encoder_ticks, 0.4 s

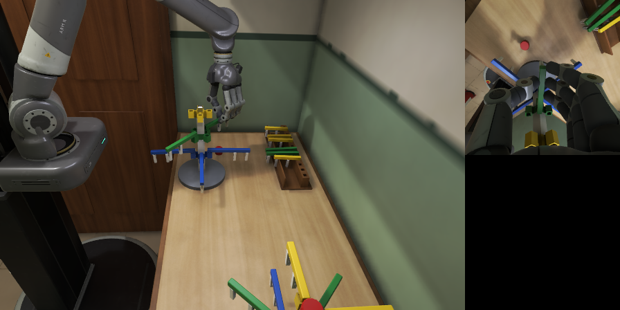R joints -30 21 -6 100 -26 71 49, 551 193 214, 3 -13 -99, 75 -66 11, 8, tips 0 -17 176, 30 14 178, 0 14 178, -30 14 178. Torso joints 725. Base. Camera 514 -698 675, 7 81 -58, 100 -6 4
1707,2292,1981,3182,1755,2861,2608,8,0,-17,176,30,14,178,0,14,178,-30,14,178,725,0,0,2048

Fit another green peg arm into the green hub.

1707,2292,1981,3182,1755,2861,2608,18,0,-23,176,30,20,178,0,21,178,-30,19,178,725,0,0,2048
